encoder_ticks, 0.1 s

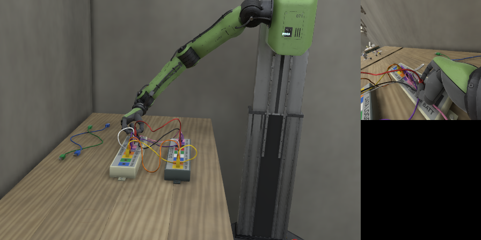R joints -24 52 43 38 119, 309 -607 72, 64 45 -62, 59 -81 2, 2, tips 17 35 107, 18 59 108, 7 45 62, -10 43 55. Torso joints 878. Base. Camera 1701 -239 543, -95 -13 -27, -14 99 4
1780,2639,2538,2476,3402,2,17,35,107,18,59,108,7,45,62,-10,43,55,878,0,0,2048

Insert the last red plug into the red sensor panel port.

1794,2627,2523,2480,3396,0,18,44,102,20,51,104,7,45,62,-10,43,55,877,0,0,2048
